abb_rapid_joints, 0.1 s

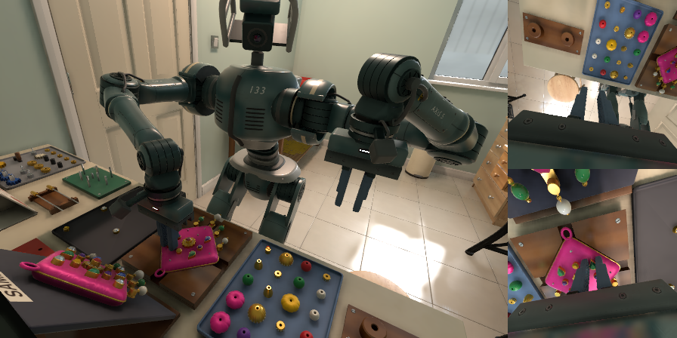R joints 96 0 -104 73 -81 79 -111, 473 65 43, 1 0 -100, 5 -100 0, 13. L joints 96 83 -69 117 104 -113 41, 333 385 210, -1 -1 -100, 7 -100 1, 20. Torso joints 327. Base. Camera 740 410 451, -78 -43 -46, -51 86 7
T_ROB_R: MoveAbsJ [95.6,-0.5,-103.9,72.5,-80.7,78.6,-111.3], vmax, fine, tool0;
T_ROB_R: g_MoveTo 12.7;
T_ROB_L: MoveAbsJ [95.6,83.3,-68.7,117.1,104.4,-113.3,40.8], vmax, fine, tool0;
T_ROB_L: g_MoveTo 20.0;
Set_torso [326.8];
Set_base [0.0,0.0,0.0];

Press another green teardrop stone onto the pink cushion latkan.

T_ROB_R: MoveAbsJ [95.9,-0.5,-103.6,72.4,-80.4,79.0,-111.5], vmax, fine, tool0;
T_ROB_R: g_MoveTo 0.0;
